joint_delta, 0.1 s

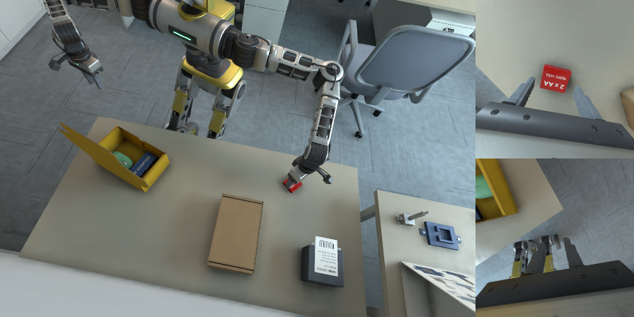R joints 98 63 -89 123 97 -95 60, 360 -240 184, 0 0 -100, 0 -100 0, 35. L joints 97 108 -109 94 87 -77 54, 247 594 55, 0 0 -100, 92 -39 0, 75. Torso joints 339. Base. Camera 727 512 916, -45 -16 -88, -49 87 9

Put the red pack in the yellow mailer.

R502500501499502498500500 L503487452489500547503500 T499 B500500500
